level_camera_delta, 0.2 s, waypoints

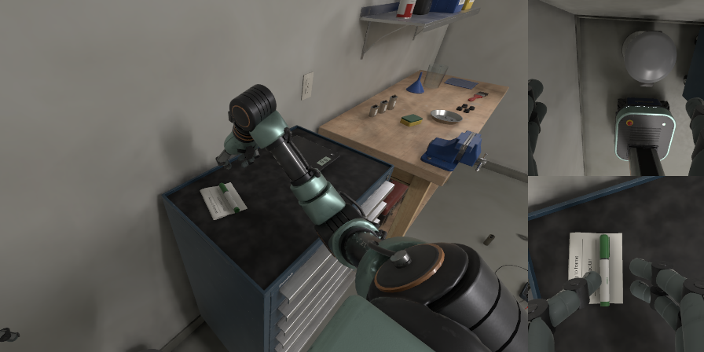R -77 407 581, -24 87 44, 87 -1 49, 26, tips 0 -22 146, 12 21 147, -12 21 147. L -595 610 168, 0 100 0, 70 0 71, 126, tips 0 75 145, 12 -74 147, -12 -74 147. Camera 1515, 0 62 79, 100 0 0

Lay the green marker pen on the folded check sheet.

done
